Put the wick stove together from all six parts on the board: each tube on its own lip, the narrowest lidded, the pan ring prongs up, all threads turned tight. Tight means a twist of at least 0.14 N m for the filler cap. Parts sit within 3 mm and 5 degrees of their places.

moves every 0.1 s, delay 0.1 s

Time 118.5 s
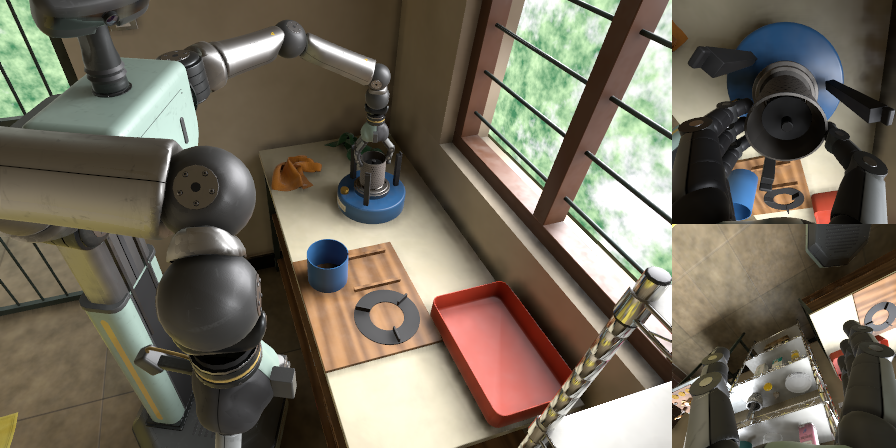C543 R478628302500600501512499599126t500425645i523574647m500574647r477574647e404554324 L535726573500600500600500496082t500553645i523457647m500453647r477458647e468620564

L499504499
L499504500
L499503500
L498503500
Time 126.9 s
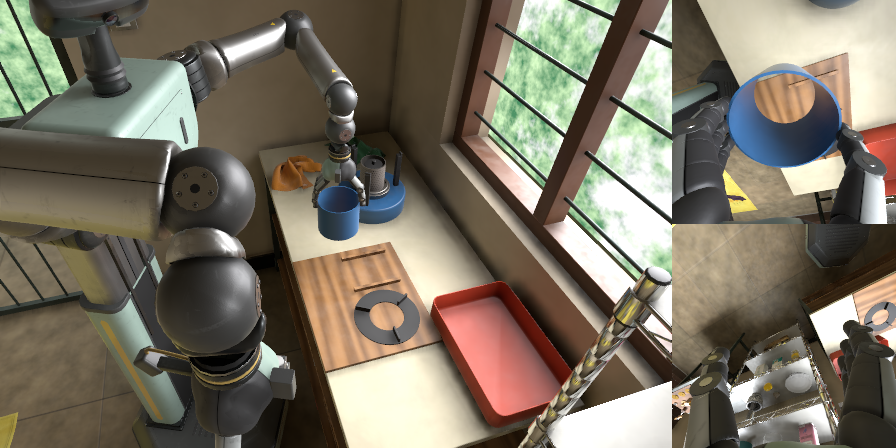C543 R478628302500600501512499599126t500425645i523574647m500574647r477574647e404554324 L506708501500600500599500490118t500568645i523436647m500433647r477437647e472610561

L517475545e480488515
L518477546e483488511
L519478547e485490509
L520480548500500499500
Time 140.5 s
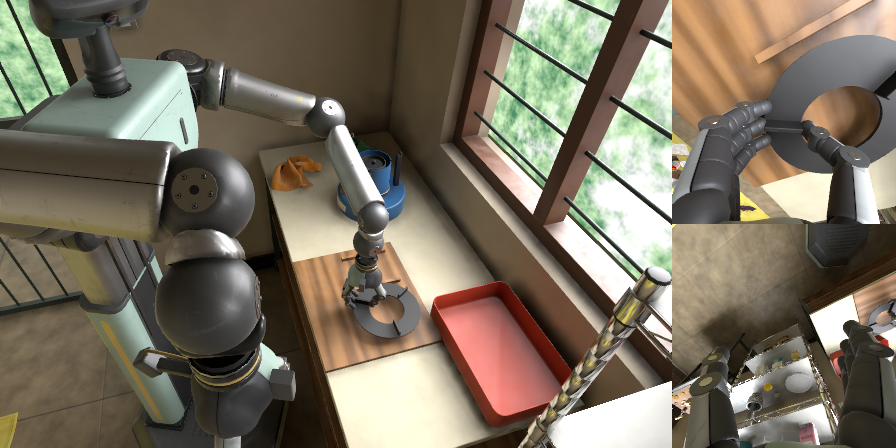C543 R478628302500600501512499599126t500425645i523574647m500574647r477574647e404554324 L521759445499600500597501475037t500527645i523477646m500473647r477478647e494644500

L499497501
L499492501
L499484501
L499471502500499498500
L499461507500498498500
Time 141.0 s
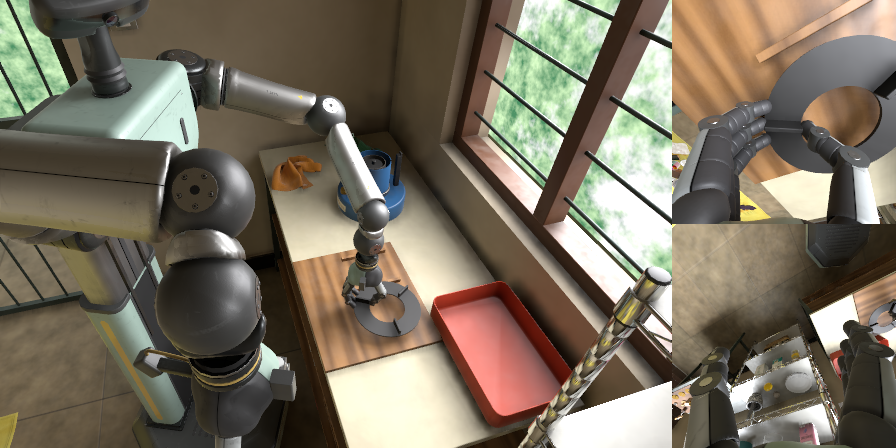C543 R478628302500600501512499599126t500425645i523574647m500574647r477574647e404554324 L521756445499600500597501475037t500527645i523477646m500473647r477478647e495642501

L499456517499497499500
L498457530499495500500
L498461539499494499500
L498467544500494499500
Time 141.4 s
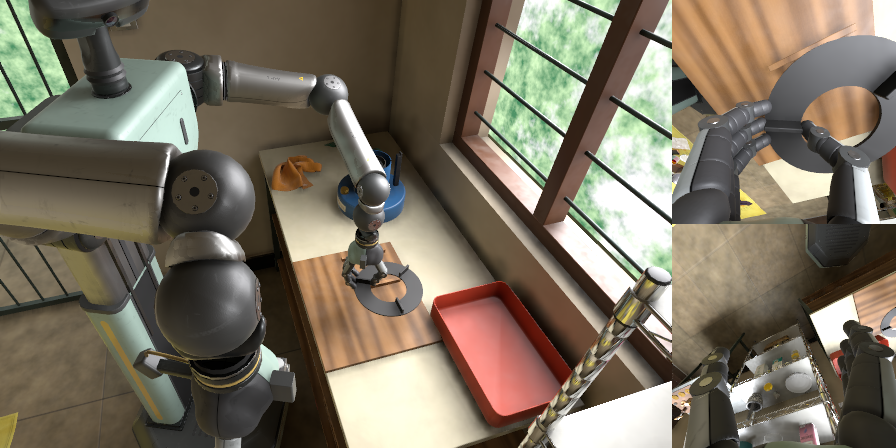C543 R478628301500600501512499599126t500425645i523574647m500574647r477574647e404554324 L521739452500600500598500480037t500527645i523477646m500473647r477478647e496632513

L498471547500495500500e490481541
L497474547500495500500e488481539
L497477548500495499500e485484539
L497479550500494499500
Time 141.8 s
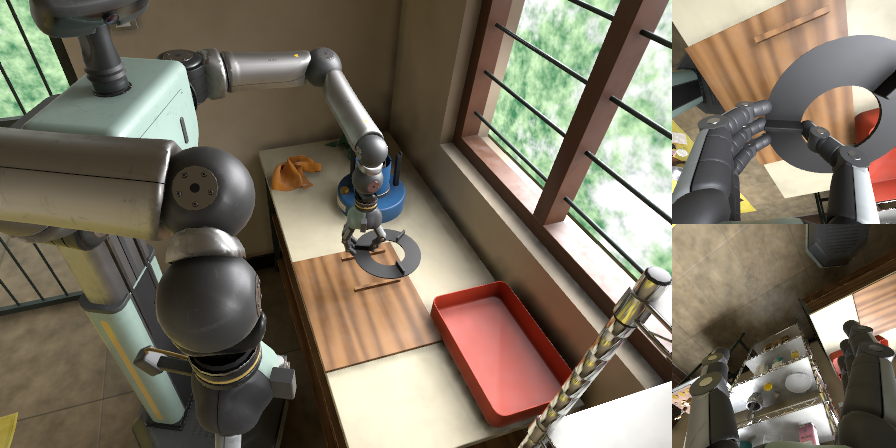C543 R478628302500600501512499599126t500425645i523574647m500574647r477574647e404554324 L521726471500600500599500488037t500527645i523477646m500473647r477478647e491624532

L498480550499494499500
L498481552499494499500
L498483551500495499500
L498484551500495499500
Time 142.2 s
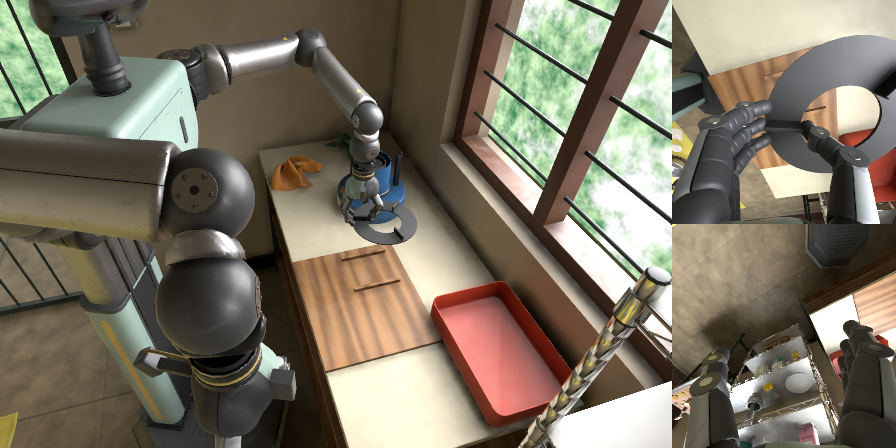C543 R478628302500600501512499599126t500425645i523574647m500574647r477574647e404553324 L520718493500600499600500497037t500527645i523477646m500473647r477478647e481619551

Re504501501 L498485550500495499500e476488526
L498486551500494499500e475485522
L498486551500494499500e474490522
L498487552500495499500
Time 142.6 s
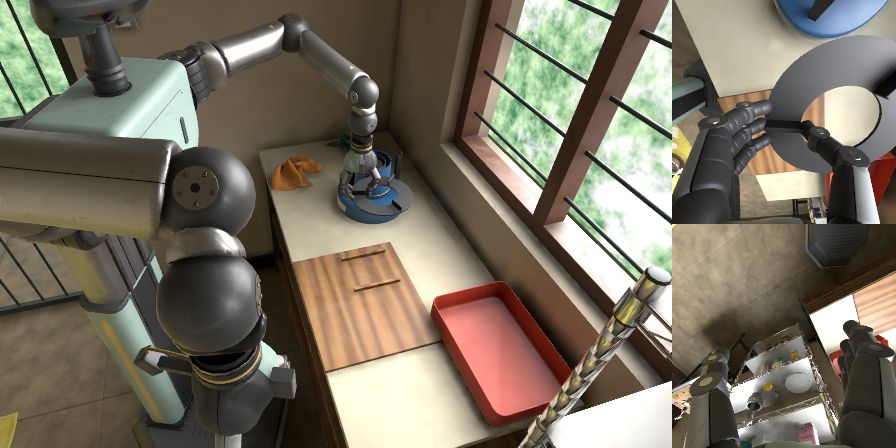C543 R478628302500600501512499599126t500425645i523574647m500574647r477574647e404554324 L520712519500600499600500506037t500527645i523477646m500473647r477478647e466614566

L498488553500495499500
L497491553500494499500
L498492553501494499500
L498493553501495499500t500473490m500520494r500515495
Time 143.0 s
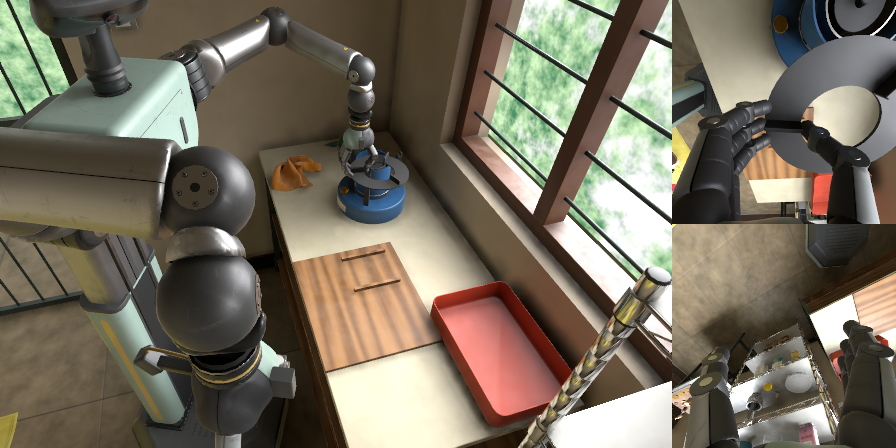C543 R478628302500600501512499599126t500425645i523574647m500574647r477574647e404554324 L519708539500600498599501514037t500527645i523477646m500473647r477478647e457614572

L498495551500495499500
L499499549500494499500
L498505538501495499500
L498509526501497499500
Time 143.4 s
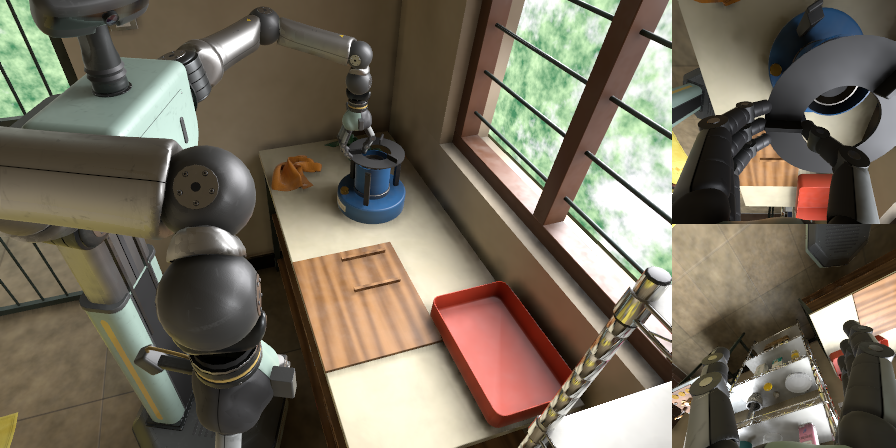C543 R478628302500600501512499599126t500425645i523574647m500574647r477574647e404554324 L519707562499600497598501522037t500527645i523477646m500473647r477478647e450615576

L499511513
Re503500501 L499511503e504499498
L499506499
hold
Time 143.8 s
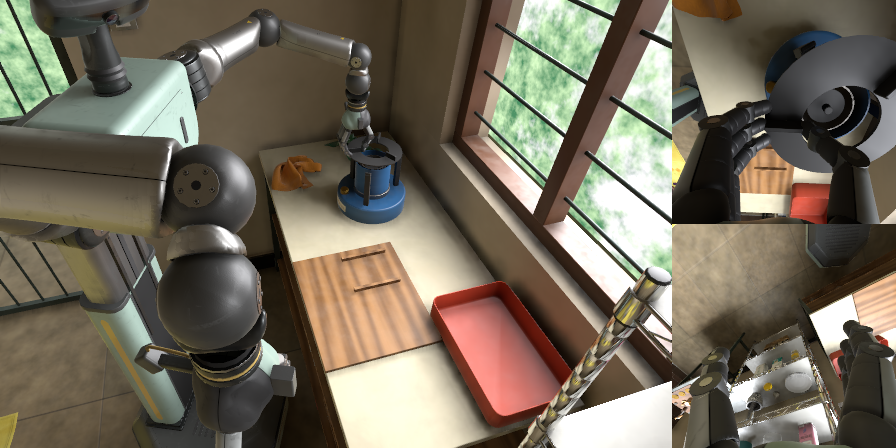C543 R478628302500600501512499599126t500425645i523574647m500574647r477574647e404554324 L519713569499600498597502524037t500528645i523477646m500473647r477478647e450616576

hold
hold
hold
hold
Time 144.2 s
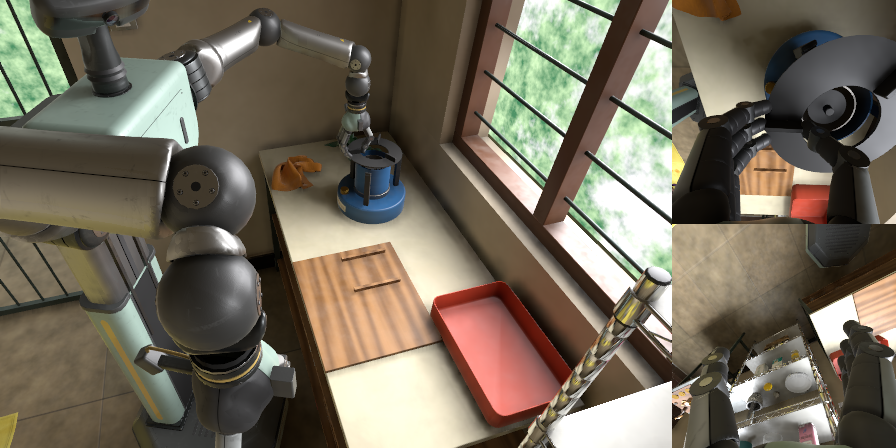C543 R478628302500600501512499599126t500425645i523574647m500574647r477574647e404554324 L519713569499600498597501524037t500528645i523477646m500473647r477478647e450616576

L499497498
L499497497501500498500
hold
hold
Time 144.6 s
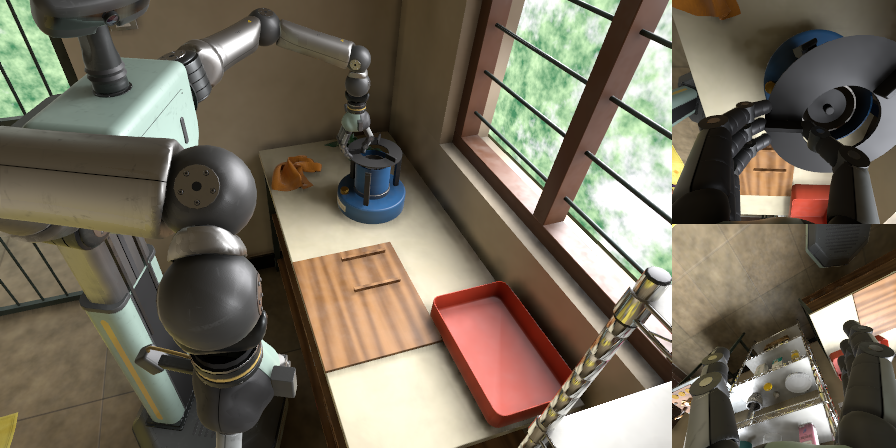C543 R478628302500600501512499599126t500425645i523574647m500574647r477574647e404554324 L519713569500600499597500524037t500528645i523477646m500473647r477478647e449616577

hold
hold
L499498500
L499500500
L498502500500500498500
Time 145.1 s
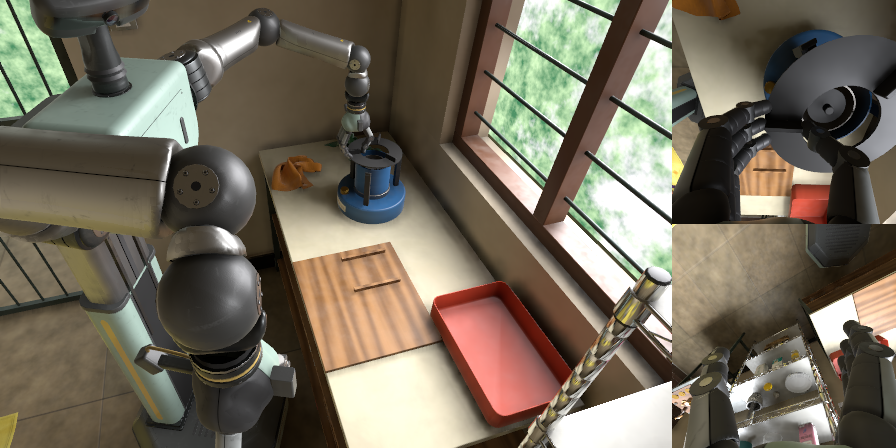C543 R478628302500600501512499599126t500425645i523574647m500574647r477574647e404554324 L519714569500600499597500524037t500528645i523477646m500473647r477478647e449616577

L498503500
L498503500501500498500
L498503500
L498503499
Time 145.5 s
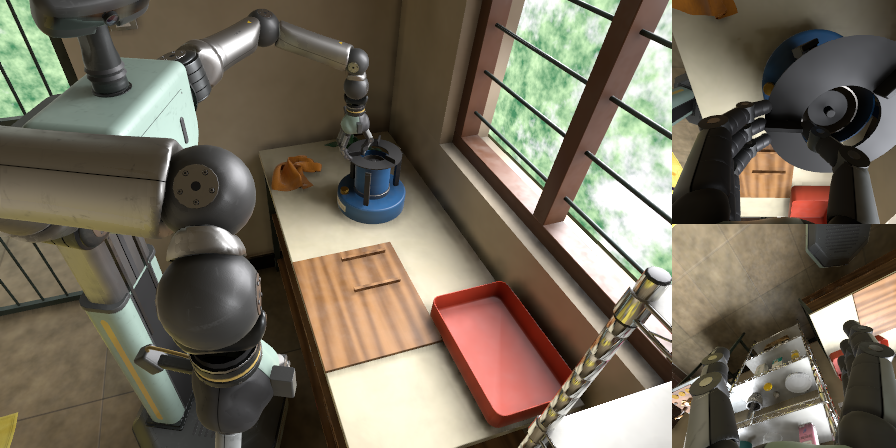C543 R478628302500600501512499599126t500425645i523574647m500574647r477574647e404554324 L519716569501600499597499524037t500528645i523477646m500473647r477478647e449617577

L499503499
L499503499
L499503500
L499503500
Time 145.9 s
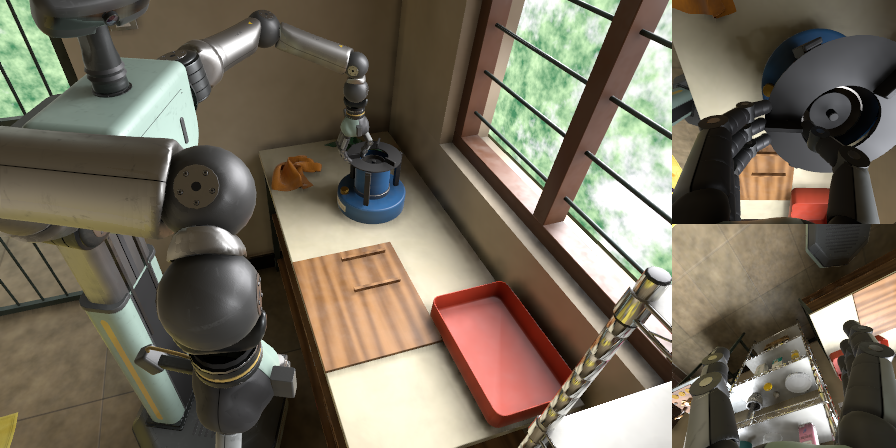C543 R478628302500600501512499599126t500425645i523574647m500574647r477574647e404554324 L518718569501600499597499524037t500528645i523477646m500473647r477478647e449617577

L498503499
L498503499
L499503499
L499497499
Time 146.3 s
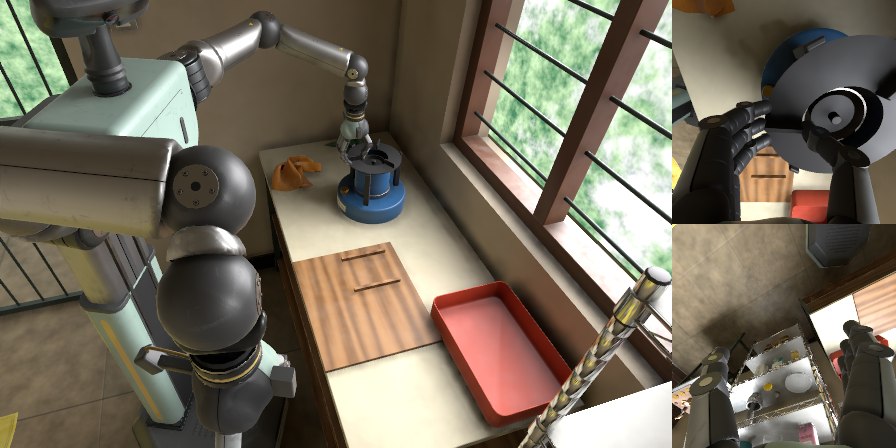C543 R478628302500600501512499599126t500425645i523574647m500574647r477574647e404554324 L518720569501600499597499524037t500527645i523477646m500473647r477478647e450618577

hold
hold
hold
hold
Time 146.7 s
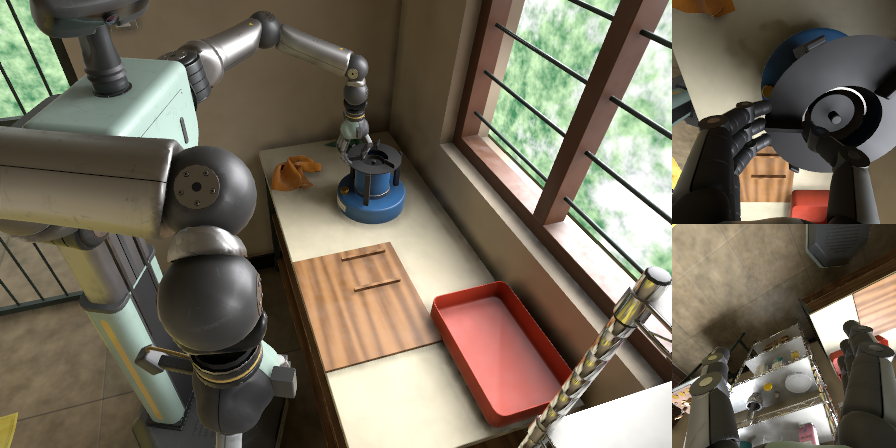C543 R478628302500600501512499599126t500425645i523574647m500574647r477574647e404554324 L518720569501600499597499524037t500528645i523477646m500473647r477478647e450618577

hold
L499499500499500500500t500480494i500509498m500514496r500510497
Lt500494498i500503499m500504499r500503499
L499499500500500499500t500501500i500499500m500499500r500499500
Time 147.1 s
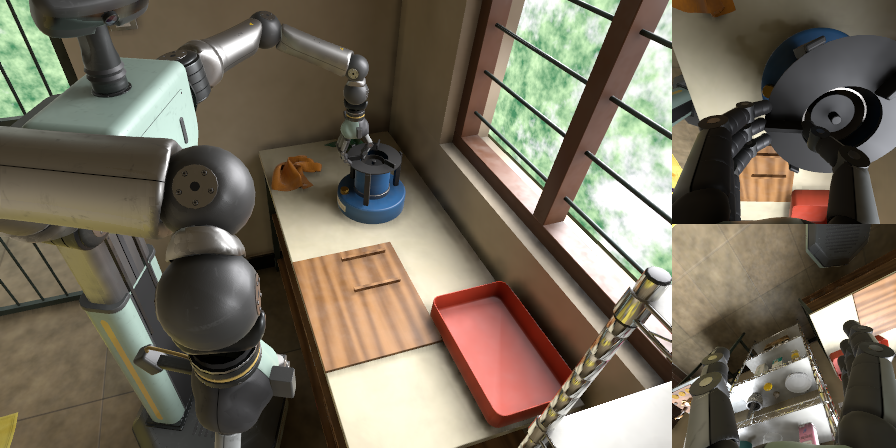C543 R477628302500600501512499599126t500425645i523574647m500574647r477574647e404554324 L518720569501600499597500524037t500528645i523477646m500473647r477478647e450618576

L498498500
L498493500t500501500i500499500r500498500
L498487499t500501500i500498500m500499500
L497477497t500503500i500496500m500497500r500496500
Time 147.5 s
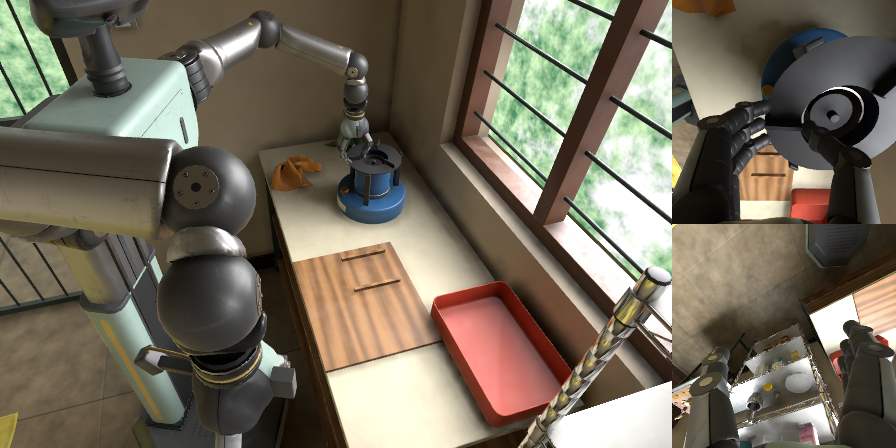C543 R478628302500600501512499599126t500425645i523574647m500574647r477574647e404554324 L518718569501600499597499524041t500530645i523477646m500471647r477477647e449618577

L493469494t500507500i500491501m500493500r500491500
L483467485t500510500i500488501m500491500r500488500
L474472476501500501500t500511500i500487501m500490500r500486500
L473480475t500512500i500487500m500490500r500487500
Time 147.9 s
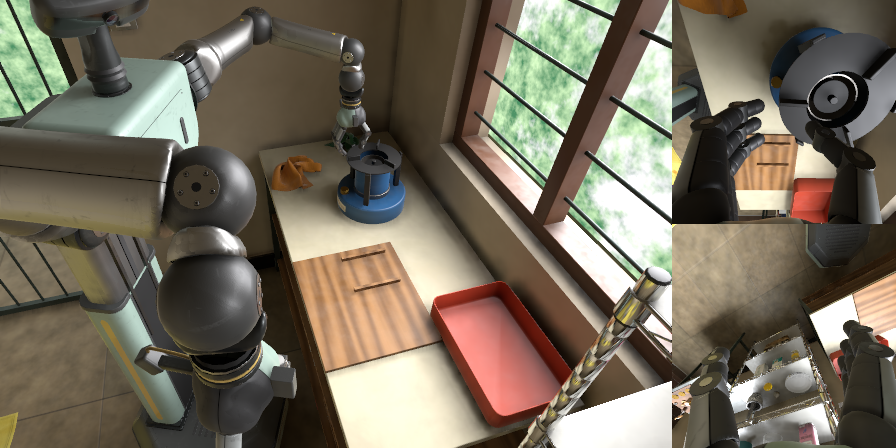C543 R478628302500600501512499599126t500425645i523574647m500574647r477574647e404554324 L514706564502600499597499524054t500536645i523467647m500464647r477468647e444616579

L477487478t500512499i500488499m500489499r500487499
L479491480t500513499i500488499m500488499r500488499
Re503500500 L479493480500500501500t500513500i500487500m500488500r500488500e493494502
L478495480t500513500i500487500m500488500r500488500e493491500
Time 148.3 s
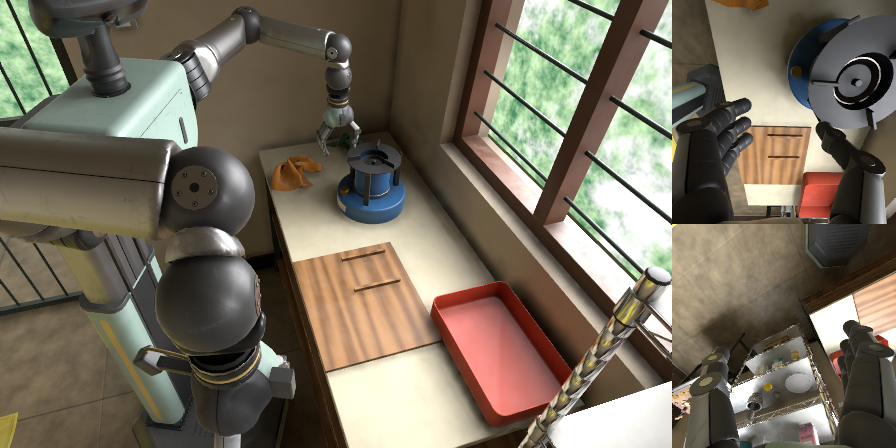C543 R478628302500600501512499599126t500425645i523574647m500574647r477574647e404554324 L504701555501600500597499524079t500549645i523453647m500452647r477453646e437617582

Re501500499 L477494478t500513500i500488500m500488500r500488500e494492502
L480496482t500513500i500488500m500488500r500488500e495494500
L487497488499500501500t500513500i500488500m500488500r500488500
L493498493t500513500i500488500m500488500r500488500
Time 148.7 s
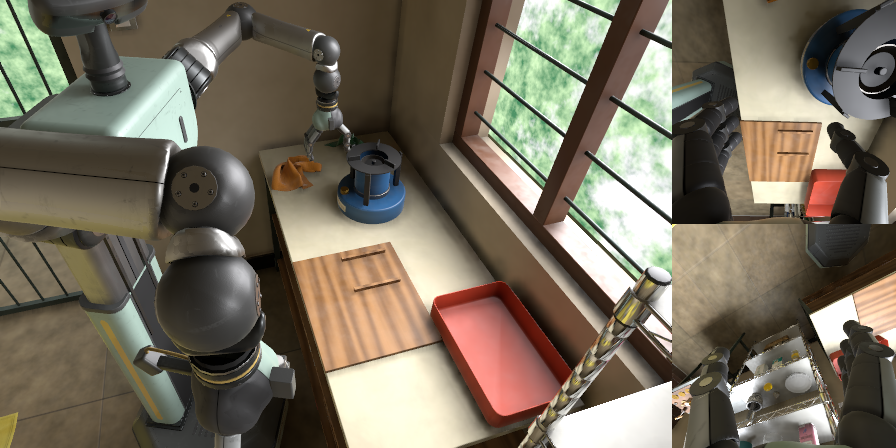C543 R477628302500600501512499599126t500425645i523574647m500574647r477574647e404554323 L496699547501600500597499525108t500563645i523438647m500437647r477439647e434614583

L497499498i500490500m500491500r500493501
L499499500t500505501r500493500
Lt500504500i500497500m500498500
hold
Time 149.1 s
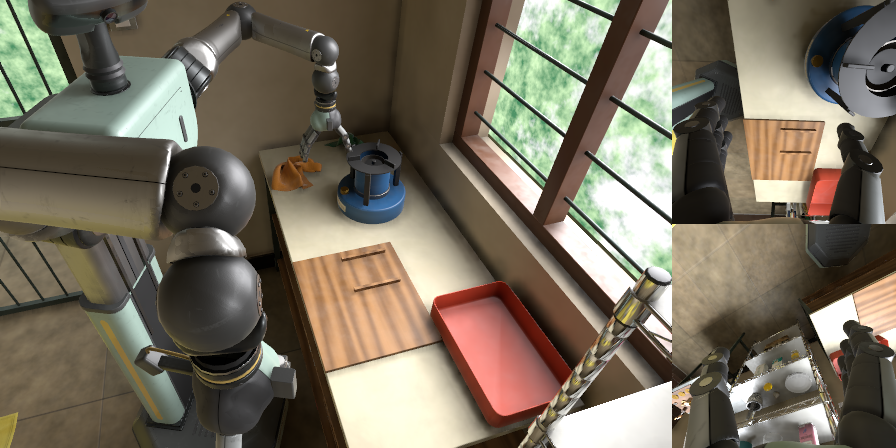C543 R478628302500600501512499599126t500425645i523574647m500574647r477574647e404553323 L495699546500600500597500525126t500574645i523426647m500426647r477427647e434614583

hold
hold
L499500500
hold
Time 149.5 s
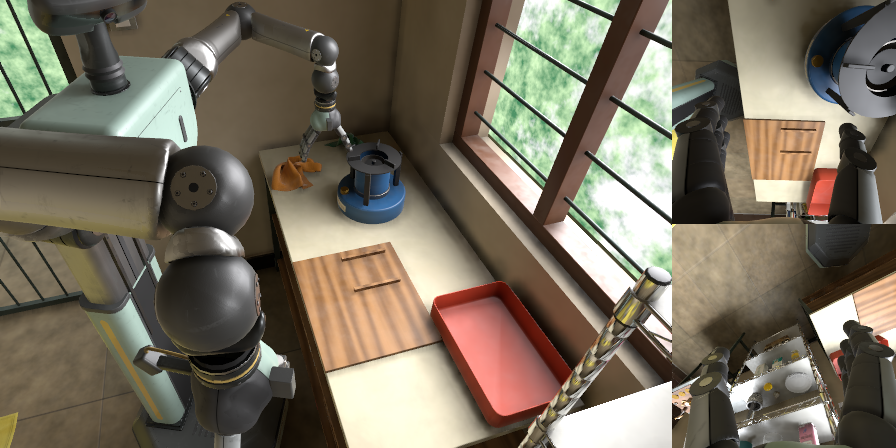C543 R477628302500600501512499599126t500425645i523574647m500574647r477574647e404553323 L495699546500600500597500525126t500576645i523426647m500426647r477426647e433614583

hold
hold
hold
hold
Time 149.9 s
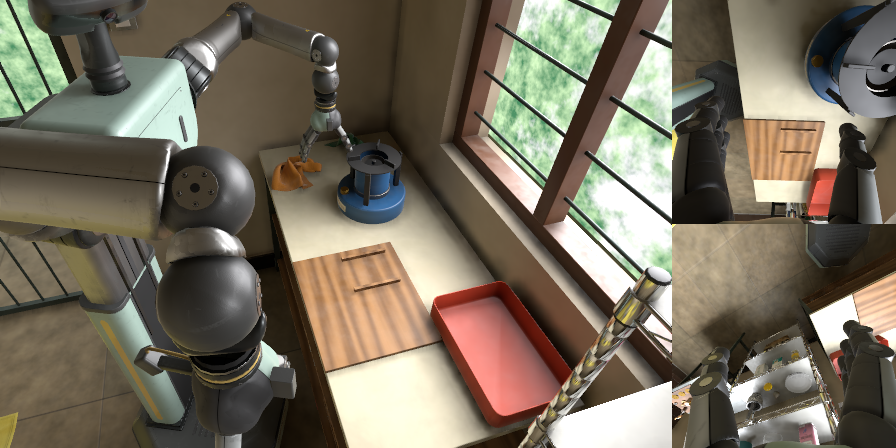C543 R478628302500600501512499599126t500425645i523574647m500574647r477574647e404553323 L495699546500600500597500524126t500576645i523426647m500426647r477426647e434614583

hold
hold
hold
hold
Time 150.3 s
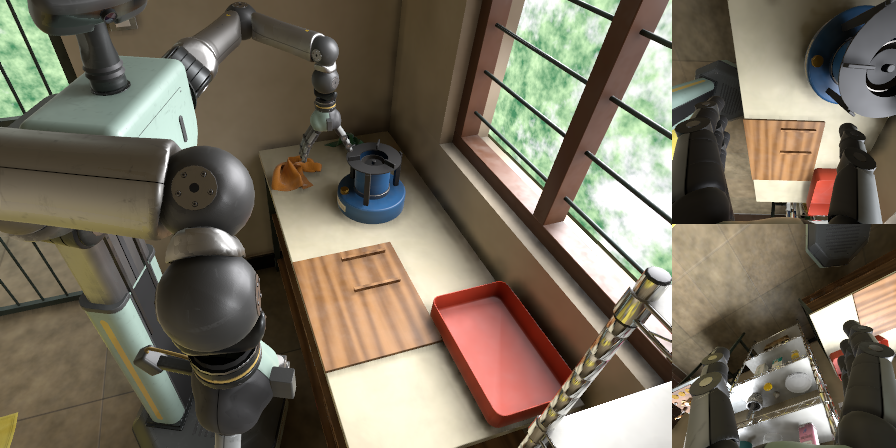C543 R478628302500600501512499599126t500425645i523574647m500574647r477574647e404553323 L495699546500600500597500524126t500576645i523426647m500426647r477426647e434614583

done
